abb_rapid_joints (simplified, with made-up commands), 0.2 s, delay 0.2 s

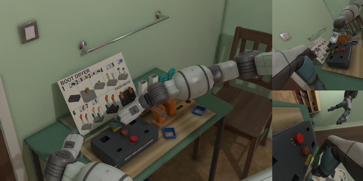R joints 66 32 -73 80 32 -30 -23, 873 -83 128, 68 -22 -70, 32 95 2, 33, tips 22 19 153, 22 91 154, 9 55 79. L joints 59 29 -27 55 96 -69 -71, 867 247 212, 18 -38 -91, -38 82 -42, 119, tips 22 14 152, 30 -130 154, 6 -130 154. Torso joints 553. Base. Camera 271 1013 1183, 34 -74 -58, -91 -42 0
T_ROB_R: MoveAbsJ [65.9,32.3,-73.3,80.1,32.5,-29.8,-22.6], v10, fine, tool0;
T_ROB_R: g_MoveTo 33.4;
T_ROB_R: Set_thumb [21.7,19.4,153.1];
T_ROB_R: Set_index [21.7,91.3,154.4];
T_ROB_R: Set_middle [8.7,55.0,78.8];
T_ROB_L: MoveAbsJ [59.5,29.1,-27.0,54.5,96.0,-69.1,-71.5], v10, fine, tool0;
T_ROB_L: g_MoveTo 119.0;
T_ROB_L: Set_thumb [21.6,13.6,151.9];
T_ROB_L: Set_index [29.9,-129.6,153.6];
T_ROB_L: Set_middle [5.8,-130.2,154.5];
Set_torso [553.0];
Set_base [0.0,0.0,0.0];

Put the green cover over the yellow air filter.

T_ROB_R: MoveAbsJ [65.1,31.8,-73.2,79.0,31.6,-28.9,-22.5], v30, fine, tool0;
T_ROB_R: g_MoveTo 18.8;
T_ROB_R: Set_thumb [22.1,31.6,151.6];
T_ROB_R: Set_index [22.8,80.0,152.6];
T_ROB_R: Set_middle [8.7,56.0,78.8];
T_ROB_L: MoveAbsJ [59.5,29.1,-27.0,54.4,96.1,-69.2,-71.6], v10, fine, tool0;
Set_base [0.0,-0.1,0.0];
